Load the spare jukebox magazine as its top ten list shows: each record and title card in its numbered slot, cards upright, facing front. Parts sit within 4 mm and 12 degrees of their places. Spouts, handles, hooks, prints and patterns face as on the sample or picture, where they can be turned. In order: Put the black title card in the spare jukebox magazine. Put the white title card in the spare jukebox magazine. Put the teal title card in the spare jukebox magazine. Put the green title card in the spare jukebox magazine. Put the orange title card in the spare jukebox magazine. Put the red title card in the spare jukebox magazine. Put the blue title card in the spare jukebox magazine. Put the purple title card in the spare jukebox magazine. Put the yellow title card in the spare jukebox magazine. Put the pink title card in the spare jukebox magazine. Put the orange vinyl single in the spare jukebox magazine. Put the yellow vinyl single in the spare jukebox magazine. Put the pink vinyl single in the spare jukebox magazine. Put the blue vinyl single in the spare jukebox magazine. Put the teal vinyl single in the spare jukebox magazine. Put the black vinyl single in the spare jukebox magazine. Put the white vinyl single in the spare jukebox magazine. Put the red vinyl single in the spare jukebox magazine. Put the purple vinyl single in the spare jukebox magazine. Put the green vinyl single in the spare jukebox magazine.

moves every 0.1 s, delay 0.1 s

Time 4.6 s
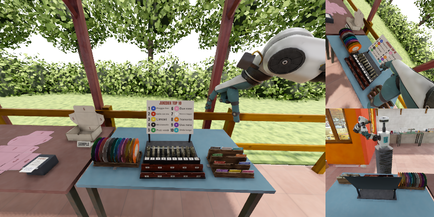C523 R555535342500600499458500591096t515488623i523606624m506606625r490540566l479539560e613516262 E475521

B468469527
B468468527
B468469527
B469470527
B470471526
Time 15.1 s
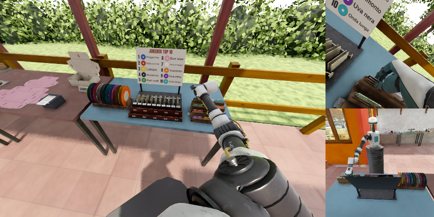C544 R574634425500600508512492599000t515539625i524553626m507554626r490540566l479539560e573596317 E468543

R500495498t501514495i499497498m499495497r500500497l500500497
R500488498i499495498m500494497l501500497
R498476498500500499500r500500497
R493465497r500500497l501501498
R480466493500500499500l500500498
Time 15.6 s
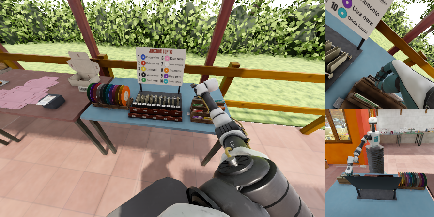C544 R574629425501600508512492599000t515541625i524554625m507554625r490540562l479539557e574595317 E468543

R462479487500500498500r500500497l500500498
R448494483500499497500l500500498
R441502482499499497500r500501497l500501498
R441504482499499497500
R442506483499499497500l500501498
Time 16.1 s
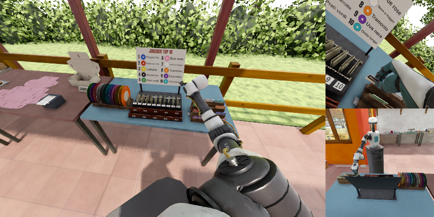C544 R554623419505600507511492599000t515541625i524554625m507554625r490541558l479540553e568600316 E468543

R443509482500499497500r499501498
R443510482500499497500
R443510482500499496500
R443510482r500502499l500501499
R446514483499499497500
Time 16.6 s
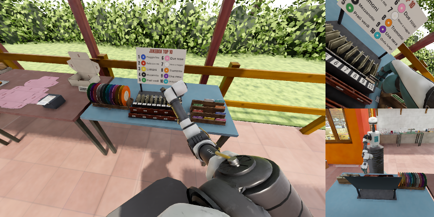C544 R527628411510599507509492599000t515541625i524554625m507554625r490542556l478541551e545611313 E468543

R452520485500499497500
R465523489
R482523493500500499500
R495516497
R500508499
